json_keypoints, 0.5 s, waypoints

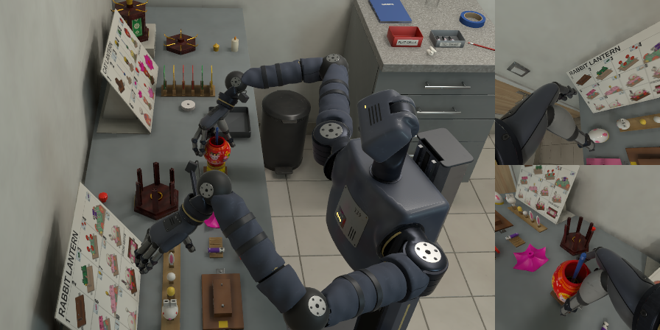R 307 -525 123, -3 40 -92, 100 4 -1, 96, tips 15 -12 123, 24 101 126, 6 106 125, -10 40 63, -21 39 57. L 610 20 342, 0 0 -100, -100 0 0, 96, tips 15 12 123, 21 -106 124, 4 -106 125, -13 -107 122, -28 -104 102. Base. Camera 804 872 1429, -30 -67 -68, -93 35 6
{"right": {"points": [310.2, -573.1, 232.8, 248.7, -527.4, 123.7, 364.6, -522.5, 122.1], "thumb": [15.1, -11.8, 123.2], "index": [23.8, 101.4, 125.7], "middle": [6.1, 106.2, 125.4], "ring": [-9.6, 40.1, 62.7], "little": [-21.1, 38.5, 56.9]}, "left": {"points": [610.0, 19.5, 462.1, 551.9, 19.6, 342.1, 667.9, 19.7, 342.0], "thumb": [15.0, 12.0, 123.1], "index": [21.1, -105.7, 124.2], "middle": [4.0, -106.2, 125.3], "ring": [-12.6, -106.9, 121.5], "little": [-28.1, -104.4, 102.2]}, "base": [0.0, 0.0, 0.000]}

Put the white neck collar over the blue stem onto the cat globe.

{"right": {"points": [310.2, -572.8, 248.3, 248.8, -527.0, 139.2, 364.7, -522.2, 137.6], "thumb": [15.2, -12.0, 123.4], "index": [24.1, 105.2, 124.2], "middle": [6.1, 106.5, 125.4], "ring": [-9.6, 39.9, 66.3], "little": [-21.3, 38.8, 58.4]}}
